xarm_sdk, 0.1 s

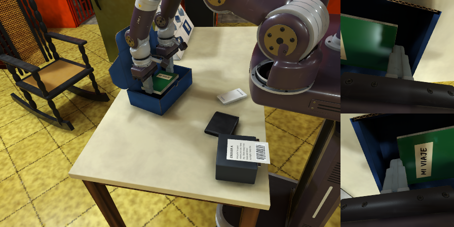R 520 -91 75, 0 3 -100, 8 100 3, 0. L 530 65 76, 0 -3 -100, 9 100 -3, 0. Base. Camera 42 701 634, 41 -63 -66, -88 -46 -11
right.set_servo_cartesian([519.7, -91.0, 74.7, 178.1, -0.4, 175.6])
right.set_gripper_position(0)
left.set_servo_cartesian([530.2, 65.1, 76.4, -178.1, 0.1, 175.1])
left.set_gripper_position(0)
base.move(0.0, 0.0, 0.0)

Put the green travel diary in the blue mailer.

right.set_servo_cartesian([520.6, -84.2, 44.8, 176.8, 0.0, 175.6])
right.set_gripper_position(45)
left.set_servo_cartesian([530.8, 58.2, 46.5, -177.0, 1.0, 175.1])
left.set_gripper_position(1)
